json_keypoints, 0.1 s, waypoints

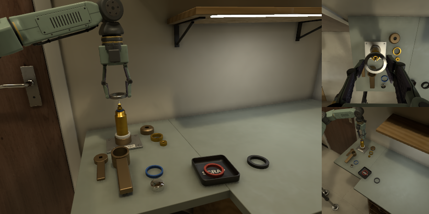R 722 -104 192, 0 0 -100, 25 -97 0, 56. Camera 86 -233 339, 95 -1 -31, -3 -100 -4
{"arm": {"points": [722.0, -103.6, 311.7, 712.8, -66.9, 191.7, 731.6, -140.1, 191.6]}}

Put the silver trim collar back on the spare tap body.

{"arm": {"points": [721.0, -104.1, 292.7, 712.8, -70.2, 172.7, 730.1, -137.8, 172.7]}}
